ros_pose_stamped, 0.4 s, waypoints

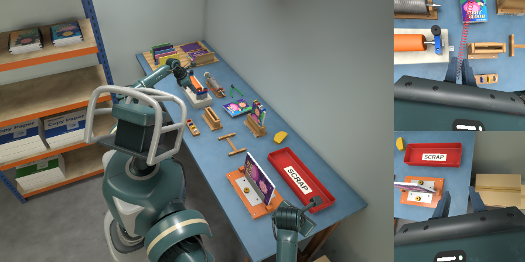R 460 -276 1057, 62 18 -76, 26 -97 -1, 41. L 491 601 986, 51 -15 -85, -27 -96 0, 11. Base. Camera -45 -514 1898, 31 63 -71, 90 -44 0
right_pose: {position: {x: 0.4597, y: -0.2760, z: 1.0570}, orientation: {x: -0.931, y: -0.122, z: -0.341, w: 0.051}}
right_gripper: {position: 0.0405}
left_pose: {position: {x: 0.4907, y: 0.6006, z: 0.9860}, orientation: {x: 0.952, y: -0.133, z: 0.275, w: 0.038}}
left_gripper: {position: 0.0114}
base: {forward: 0.0000, left: 0.0000, turn_left: 0.000}

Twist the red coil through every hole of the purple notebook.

right_pose: {position: {x: 0.4595, y: -0.2753, z: 1.0573}, orientation: {x: -0.931, y: -0.122, z: -0.341, w: 0.050}}
left_pose: {position: {x: 0.4906, y: 0.6011, z: 0.9856}, orientation: {x: 0.951, y: -0.133, z: 0.275, w: 0.039}}
left_gripper: {position: 0.0089}
base: {forward: -0.0192, left: -0.0482, turn_left: -0.035}
